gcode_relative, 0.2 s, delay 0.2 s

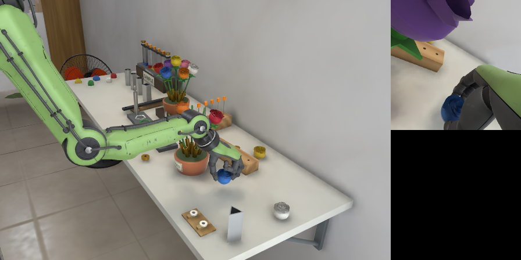R 584 -237 904, 0 -1 -100, 98 -21 0, 35, tips 15 22 124, 24 72 125, 6 72 125, -10 41 57. Base. Camera 60 -938 1492, 46 77 -45, 86 -51 2

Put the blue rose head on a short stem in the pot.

G91 G1 X9.8 Y-2.4 Z50.7 A-2.3 B4.1 C3.5 S20.2
M100 (ring) 0.0 1.6 -1.3
